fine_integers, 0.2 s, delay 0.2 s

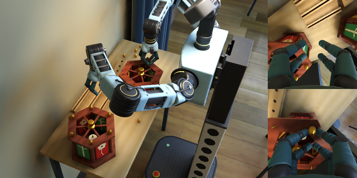R 316 -83 203, 0 0 -100, -83 -55 0, 13, tips 19 -15 131, 19 14 131, -19 8 129, -19 -8 129. L 444 240 245, 0 0 -100, -48 -88 0, 28, tips 18 22 131, 19 -22 131, -19 -22 131, -19 22 131. Base. Camera -65 1085 1285, 25 -64 -73, -92 -39 2
31629,-8279,20255,-27677,14823,-20,1302,1857,-1477,13076,1857,1445,13072,-1857,781,12858,-1857,-798,12872,44392,23979,24506,30410,-7820,10,2778,1848,2188,13081,1857,-2210,13107,-1857,-2194,13127,-1857,2164,13107,0,0,0

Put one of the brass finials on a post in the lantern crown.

31628,-8293,19355,-27671,14822,-28,23,1857,-1013,12930,1857,771,12842,-1857,800,12867,-1857,-816,12880,44406,23974,24500,30416,-7821,4,2750,1848,2193,13078,1857,-2168,13097,-1857,-2151,13117,-1857,2173,13102,-11,13,-1
